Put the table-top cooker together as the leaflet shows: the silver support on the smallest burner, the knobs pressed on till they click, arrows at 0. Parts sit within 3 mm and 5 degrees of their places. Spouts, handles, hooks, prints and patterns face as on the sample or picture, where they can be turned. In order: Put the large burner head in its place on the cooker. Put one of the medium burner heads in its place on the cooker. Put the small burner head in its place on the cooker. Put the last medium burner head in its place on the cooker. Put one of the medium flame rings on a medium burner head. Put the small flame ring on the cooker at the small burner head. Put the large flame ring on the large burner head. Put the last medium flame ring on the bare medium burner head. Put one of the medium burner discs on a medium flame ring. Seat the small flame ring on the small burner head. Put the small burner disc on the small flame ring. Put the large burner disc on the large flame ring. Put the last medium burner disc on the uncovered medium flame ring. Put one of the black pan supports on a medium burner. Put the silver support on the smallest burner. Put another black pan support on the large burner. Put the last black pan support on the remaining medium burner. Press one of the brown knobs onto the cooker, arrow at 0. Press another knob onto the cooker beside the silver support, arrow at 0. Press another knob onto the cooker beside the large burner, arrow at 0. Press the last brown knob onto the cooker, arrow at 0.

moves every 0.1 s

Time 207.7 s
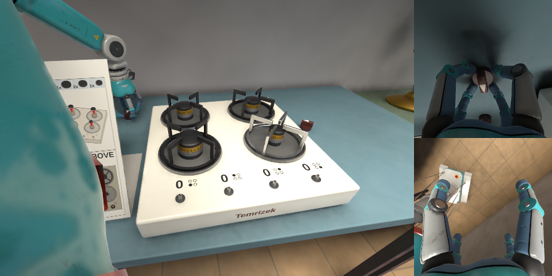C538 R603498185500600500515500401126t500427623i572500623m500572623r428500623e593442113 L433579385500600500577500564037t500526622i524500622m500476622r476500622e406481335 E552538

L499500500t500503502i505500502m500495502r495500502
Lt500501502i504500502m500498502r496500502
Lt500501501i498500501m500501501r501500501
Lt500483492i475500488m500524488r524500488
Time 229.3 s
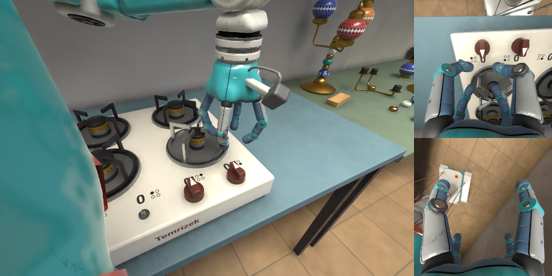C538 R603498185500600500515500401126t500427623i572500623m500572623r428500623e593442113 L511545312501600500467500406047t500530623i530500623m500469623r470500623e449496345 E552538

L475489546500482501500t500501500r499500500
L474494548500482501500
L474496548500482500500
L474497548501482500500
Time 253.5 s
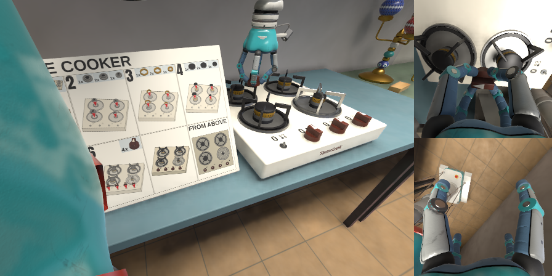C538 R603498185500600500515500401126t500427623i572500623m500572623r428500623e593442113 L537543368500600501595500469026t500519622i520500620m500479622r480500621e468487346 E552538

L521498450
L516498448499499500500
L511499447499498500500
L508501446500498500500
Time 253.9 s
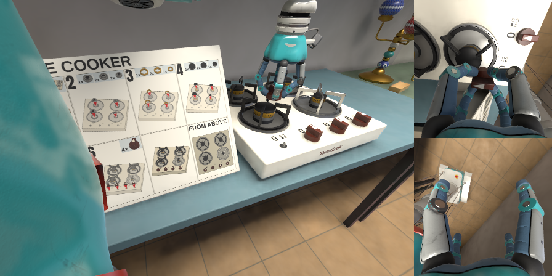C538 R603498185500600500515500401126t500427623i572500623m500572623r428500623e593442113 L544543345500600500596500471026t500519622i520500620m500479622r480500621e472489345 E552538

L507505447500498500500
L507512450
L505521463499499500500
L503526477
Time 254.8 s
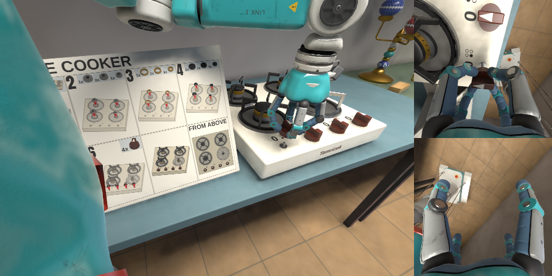C538 R603498185500600500515500401126t500427623i572500623m500572623r428500623e593442113 L547554325500600500596500473026t500519622i520500620m500479622r480500621e477497340 E552538

L500507501
L499513501500499500500
L499513501
L499510500
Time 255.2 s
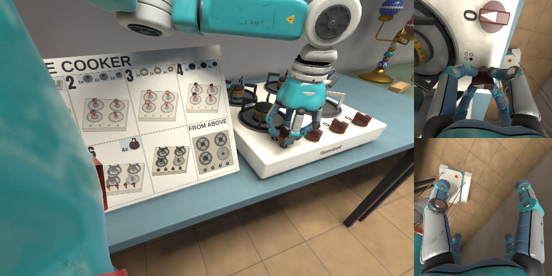C538 R603498185500600500515500401126t500427623i572500623m500572623r428500623e593442113 L547559326499600500597501474026t500519622i520500620m500479622r480500621e477500339 E552538

L499507499500500499500
L500505499
L500505500t500470477i463499471r537499470
L499506500i463499471r537499470
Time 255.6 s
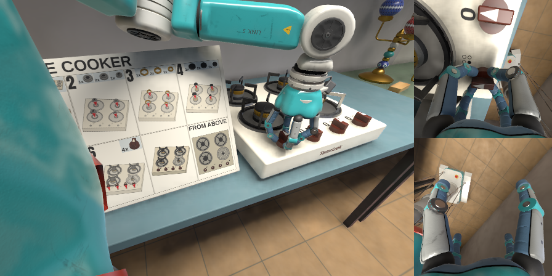C538 R603498185500600500515500401126t500427623i572500623m500572623r428500623e593442113 L547562326500600500597500474026t500519622i520500620m500479622r480500621e476501339 E552538

Li463499471r537499470
Li463499471r537499470
Li463499471r537499470
Li463499471r537499470
L499501500i463499471r537499470
L499503500i463499471r537499470
L500506500i463499471r537499470
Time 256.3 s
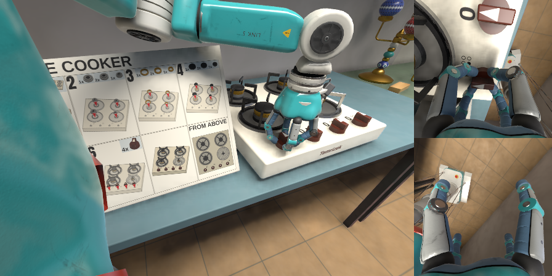C538 R603498185500600500515500401126t500427623i572500623m500572623r428500623e593442113 L548563326500600500597500474026t500519622i520500620m500479622r480500620e477501339 E552538

L500510499t500470478i463498471r537499470
L499513499i463498471r537498471
L499514500i462500470m500542465r538500470
L499513500
L499508500
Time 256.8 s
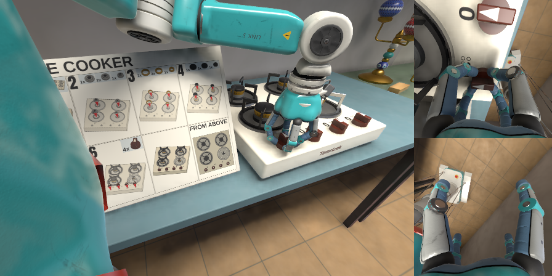C538 R603498185500600501515501401126t500427623i572500623m500572623r428500623e594442114 L548563326501600500597499474026t500518621i520500620m500479622r480500620e477502339 E552538

L499503500
L499500500
L499497500
hold
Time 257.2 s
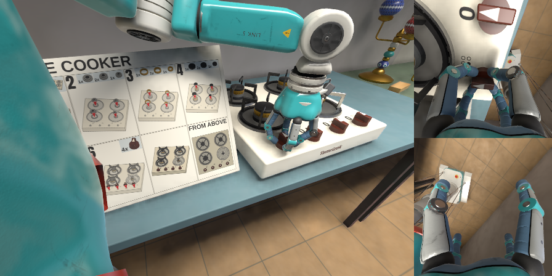C538 R603497185500600500515500401126t500427623i572500623m500572623r428500623e593442113 L547563325500600500597500474026t500519622i520500620m500479622r480500621e476501338 E552538

L500497500
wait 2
Lt500483491i478500488m500525487r523500488
Lt500501500i499500500m500501500r501500500
Lt500501500i501500500m500499500r499500500
L500498500500499500500t500502500i502500500m500498500r498500500
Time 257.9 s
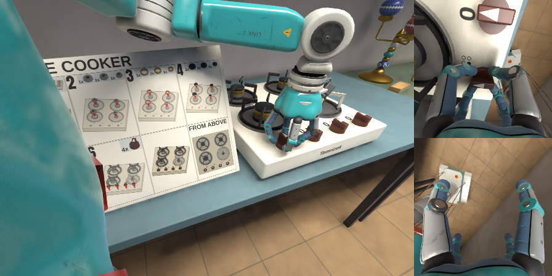C538 R603497185500600500515500401126t500427623i572500623m500572623r428500623e593442113 L548563326500600500597500474031t500521622i522500621m500476623r477500622e477501338 E552538

Lt500502499i502500499m500498499r498500499
hold
Li501500500
Li499500500
L499490499t500506501i504500501m500496500r495500501
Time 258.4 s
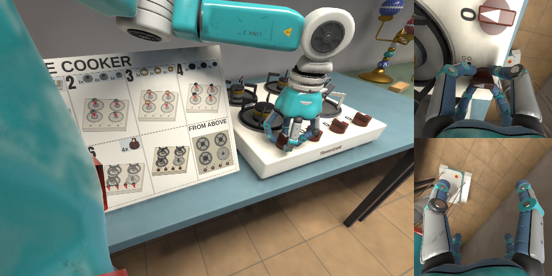C538 R603498185500600500515500401126t500427623i572500623m500572623r428500623e593442113 L548562326500600500597500475035t500523621i523500621m500475622r476500621e477501338 E552538

L499476499t500507502i506500502m500495501r494500502
L495464500500501500500t500511501i511500502m500490501r489500502
L487459500500503500500t500517501i518500502m500483501r482500502
L475461501500504500500t500519500i520500501m500481501r481500501
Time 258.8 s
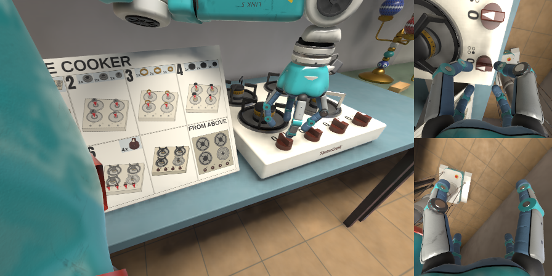C538 R603498185500600500515500401126t500427623i572500623m500572623r428500623e593442113 L545549326500600500596500473057t500535623i534500623m500465623r465500623e474495342 E552538

L463469501500504500500
L456476501500505501500
L454479501500505501500
L453481501500505500500i502500500
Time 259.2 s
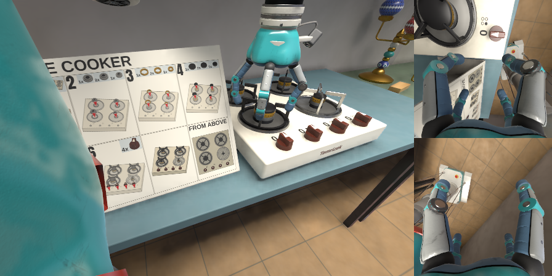C538 R603498185500600500515500401126t500427623i572500623m500572623r428500623e593442113 L527537326500600501594500466084t500549623i548500623m500452624r452500623e458488347 E552538

L452483501499505500500
L455484502499505501500
L462485501500504501500
L474490500500503500500
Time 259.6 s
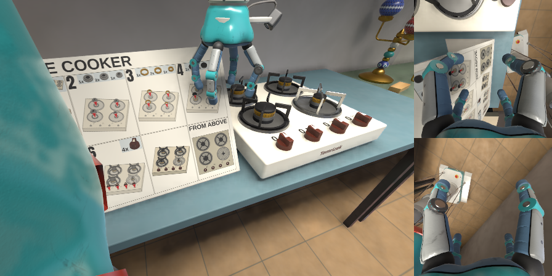C538 R603497185500600500515500401126t500427623i572500623m500572623r428500623e593442113 L508531327500600501591500459084t500549623i549500623m500451624r451500623e439479348 E552538

L488495500
hold
hold
hold
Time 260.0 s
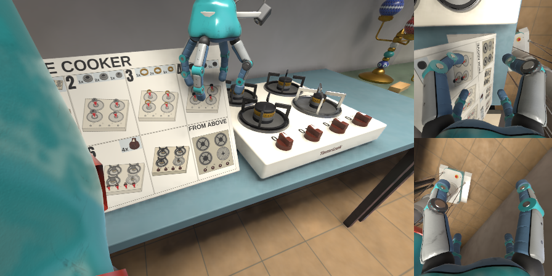C538 R603498185500600500515500401126t500427623i572500623m500572623r428500623e593442113 L505530327500600500591500458084t500549623i549500623m500451624r451500623e436477348 E552538

hold
hold
hold
hold
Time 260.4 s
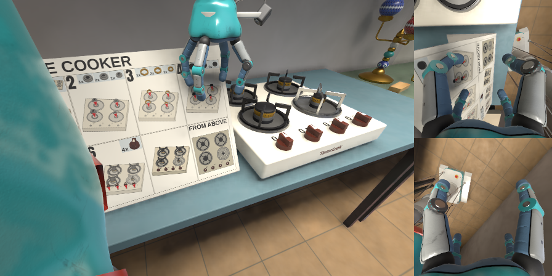C538 R603498185500600500515500401126t500427623i572500623m500572623r428500623e593442113 L505530327500600500591500458084t500549623i549500623m500451624r451500623e436477348 E552538

hold
hold
hold
hold
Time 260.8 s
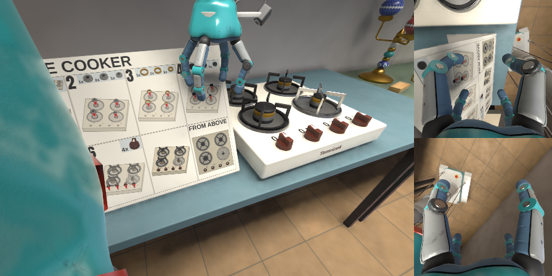C538 R603497185500600500515500401126t500427623i572500623m500572623r428500623e593442113 L505530327500600500591500458084t500549623i549500623m500451624r451500623e436477348 E552538

done
